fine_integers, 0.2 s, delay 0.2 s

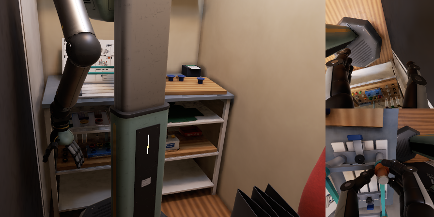R 372 -230 960, -5 2 -100, -94 34 5, 32, tips 0 -20 144, 23 13 144, 0 29 147, -23 11 144. L 75 251 670, 0 2 -100, 66 75 1, 126, tips 0 76 145, 23 -74 147, 0 -74 147, -23 -74 147. Base. Camera -929 575 1301, 71 -61 -35, -63 -78 6
37157,-23041,96002,17914,-25483,-737,3192,0,-2049,14407,2303,1261,14428,0,2913,14746,-2303,1105,14392,7538,25104,67001,-11112,-29262,-317,12610,0,7572,14487,2303,-7405,14655,0,-7405,14655,-2303,-7405,14655,0,0,0

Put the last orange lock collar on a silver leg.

36739,-22912,97079,18004,-25630,-224,4707,0,-3176,14454,2303,2743,14572,0,3598,14648,-2303,2899,14522,7503,25107,67007,-11113,-29266,-309,12610,0,7576,14485,2303,-7410,14652,0,-7410,14652,-2303,-7410,14652,-3,4,4
